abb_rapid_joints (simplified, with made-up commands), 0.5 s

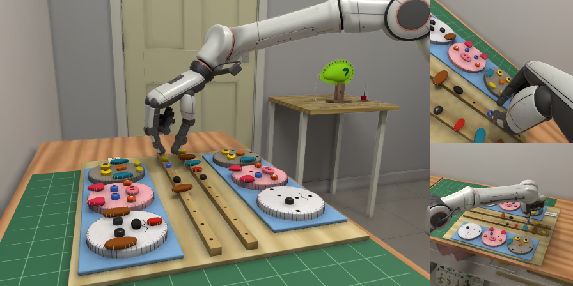R joints 36 40 64 21 56 -73, 752 -358 74, 8 1 -100, 99 8 8, 3, tips 22 49 176, 23 84 177, 9 62 105, -14 57 94, -30 56 84. Torso joints 270. Base. Camera 909 497 321, -30 -92 -26, -95 31 1
MoveAbsJ [36.0,40.2,63.8,21.0,55.9,-73.3], v10, fine, tool0;
g_MoveTo 2.7;
Set_thumb [21.7,48.8,175.6];
Set_index [22.5,83.6,177.0];
Set_middle [9.1,62.0,105.4];
Set_ring [-13.9,56.9,93.5];
Set_little [-30.3,55.6,84.1];
Set_torso [270.2];
Set_base [0.0,0.0,0.0];

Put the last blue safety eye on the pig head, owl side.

MoveAbsJ [36.1,40.2,65.3,22.7,54.2,-74.4], v20, fine, tool0;
g_MoveTo 6.4;
Set_thumb [21.2,46.5,176.2];
Set_index [21.9,86.4,177.9];
Set_middle [9.1,61.9,105.1];
Set_ring [-13.9,57.2,94.3];
Set_little [-30.4,55.5,84.3];
